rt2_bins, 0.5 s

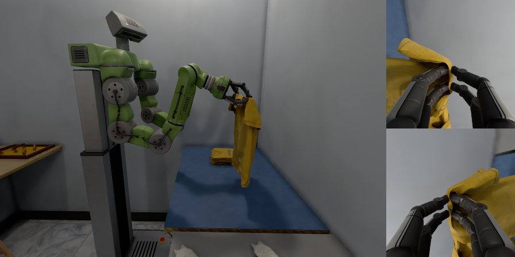R 601 -197 491, 93 0 -37, -37 0 -93, 0, tips 17 -8 146, 18 6 146, -18 7 147, -18 -9 148. L 600 52 491, 93 0 -38, 38 0 93, 0, tips 18 6 146, 18 -8 146, -18 -6 147, -18 6 144. Base. Camera 408 -1009 563, -3 97 -24, 100 3 -1

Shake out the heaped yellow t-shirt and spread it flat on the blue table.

0 130 121 152 128 123 129 255 128 128 128 128 128 128 128 128 128 128 128 128 129 134 152 128 122 129 255 128 128 128 128 128 128 128 128 128 128 128 128 128 128 128
